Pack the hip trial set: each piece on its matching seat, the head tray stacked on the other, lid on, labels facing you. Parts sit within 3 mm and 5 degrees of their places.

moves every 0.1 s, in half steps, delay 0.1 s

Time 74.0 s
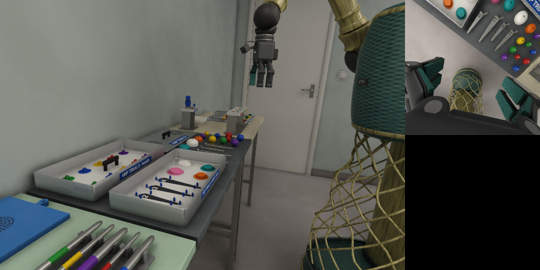C515 R554509468499600500499500600112e616370531

hold
B500500503
B500500510
B500500521
R502500496 B500500532
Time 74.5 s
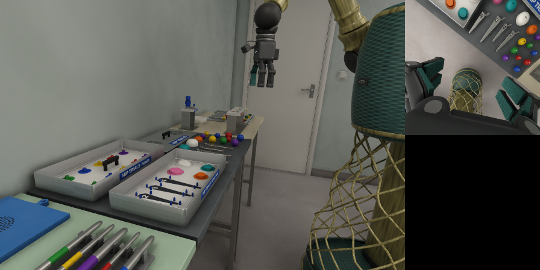C515 R555509464499600500496500600112e615370528

R500500496 B500500542
B500500550
R501500498 B500500558
B500500566
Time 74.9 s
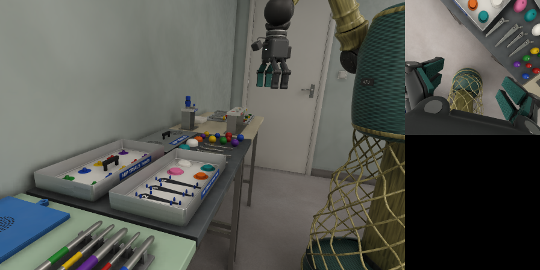C515 R559509445500600500484500599112e612370518

B500500572
R502500496 B500500576
B500500579
B500500581
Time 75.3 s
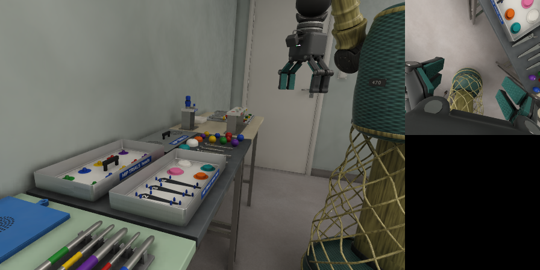C515 R576509408500600500460500592112e608370490

B500500581
B500500580
B500500577
B500500573
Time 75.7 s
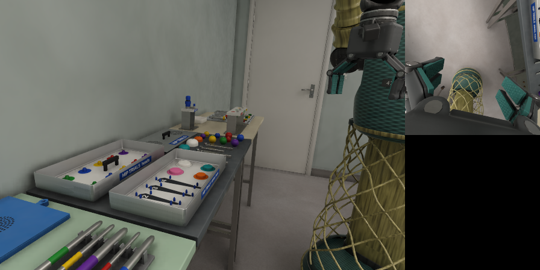C515 R596509382500600500442500582112e610370472

B500500568
B500500561
B500500554
R499498502 B500500545
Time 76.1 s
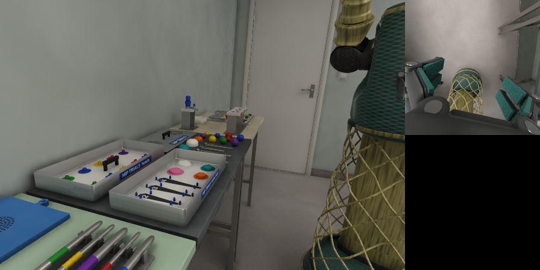C515 R622509359500600500426500567112e618370448

B500500535
R496500503 B500500525
B500500514
R496500503 B501500505
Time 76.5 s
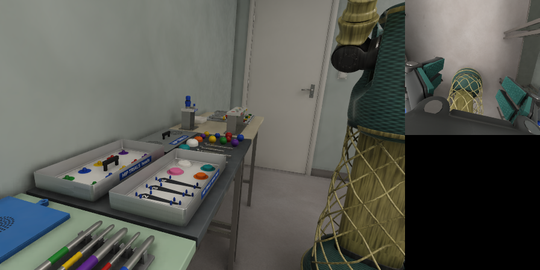C515 R633509353500600500421500561112e622370441

B505500500
B513500499
B521500500
B528500500
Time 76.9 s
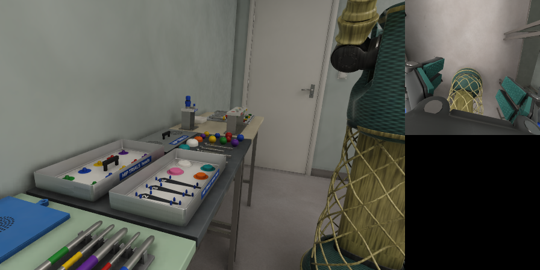C515 R630509349500600499421500561112e618369437

B534500500
B541500499
B547500500
B553500500
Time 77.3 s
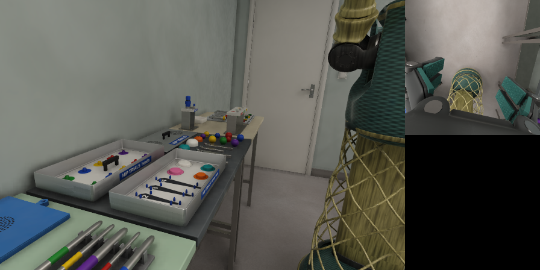C515 R619509336500600499421500561112e608369423

B558500500
B562500500
B565500500
B567500500
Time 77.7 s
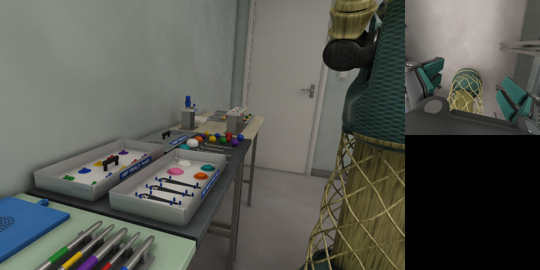C515 R605509318500600499421500561112e596369408

R501500498 B569500500
B570500500
B570500500
B569500500
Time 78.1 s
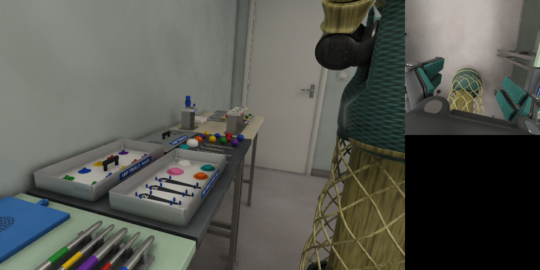C515 R587509294500600499421500561112e578370385

B567500500
B564500500
B561500500
B557500500
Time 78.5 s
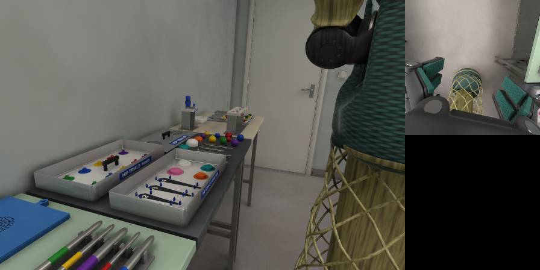C515 R568509269500600500421500561112e557370357

B552500500
B546500500
B540500500
B533500500
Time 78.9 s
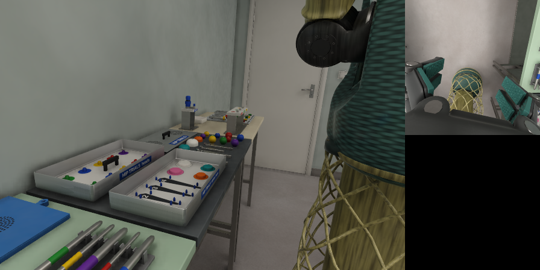C515 R556509255500600500421500561112e547370344

B526500500
B519500500
B511500500
B504500499
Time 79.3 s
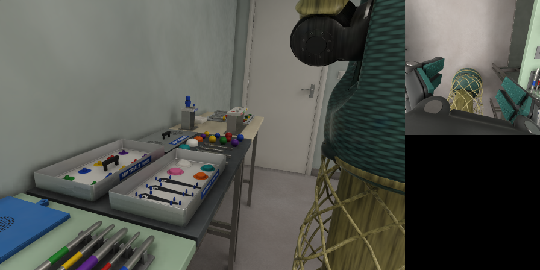C515 R550510246500600500421500561112e539370334

B501500494
B500500486
B499500476
R497500501 B499500467
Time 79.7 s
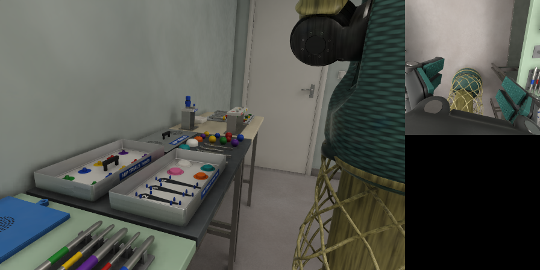C515 R546509248500600500423500563112e538370336

R498498504 B500500458
B500500450
R497500501 B500500443
B500500437
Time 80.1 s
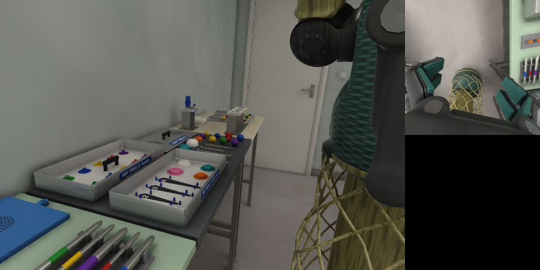C515 R526509263500600500433500574112e531369352

B500500431
B500500426
R501500503 B500500422
B500500419
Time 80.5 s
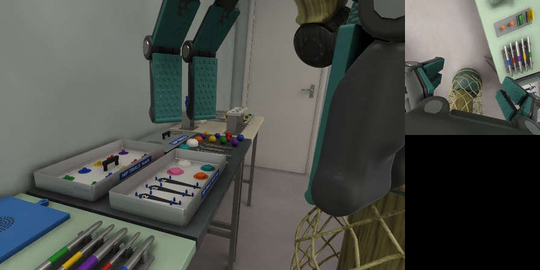C515 R505509285500600500448500586112e527369368

B500500418
B500500417
B500500418
B500500419
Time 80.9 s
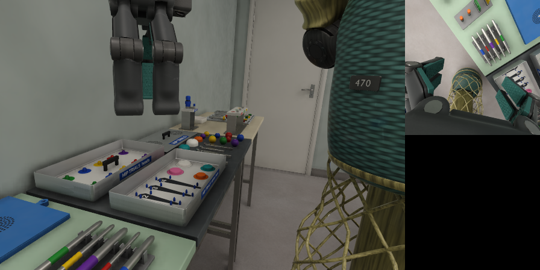C515 R482509323500600500474500596112e527369400

B500500421
B500500424
B500500430
B500500435
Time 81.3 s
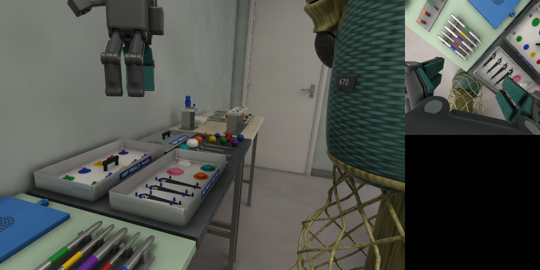C515 R472509358500600500496500600112e533369422

B500500442
R499500497 B500500449
B500500456
B500500464
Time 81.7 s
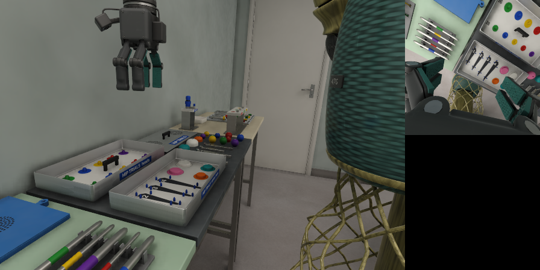C515 R470509383499600500512500599112e540370437

R502500496 B500500474
B500500483
R500500496 B500500492
hold
